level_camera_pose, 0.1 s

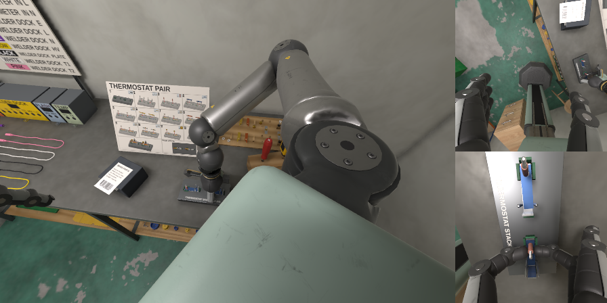R -54 649 307, -2 100 2, 11 -2 99, 6, tips 0 -13 128, 23 91 139, 0 11 130, -23 89 140. L -335 269 56, 0 100 0, 62 0 79, 126, tips 0 76 145, 23 -74 147, 0 -74 147, -23 -74 147. Base. Head -52 52. Camera 672, 0 79 61, 100 0 0
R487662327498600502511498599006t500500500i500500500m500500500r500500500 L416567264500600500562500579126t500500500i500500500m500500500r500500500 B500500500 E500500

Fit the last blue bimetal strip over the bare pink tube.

R487662327498600502511498599003t500502499i500501500m500499499r500502499
